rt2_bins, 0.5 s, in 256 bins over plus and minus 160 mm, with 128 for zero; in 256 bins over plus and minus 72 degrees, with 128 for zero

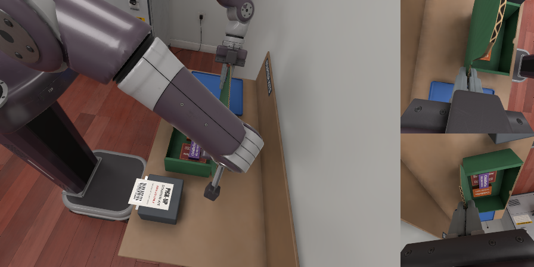R 576 -130 211, 0 47 -88, -100 -1 0, 6. L 573 138 209, -1 -47 -88, -100 0 1, 8. Base. Camera 520 -401 656, 0 58 -81, 98 14 10

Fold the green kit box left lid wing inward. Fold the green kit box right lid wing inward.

0 126 128 128 128 128 124 255 126 128 128 127 127 133 255 128 128 128
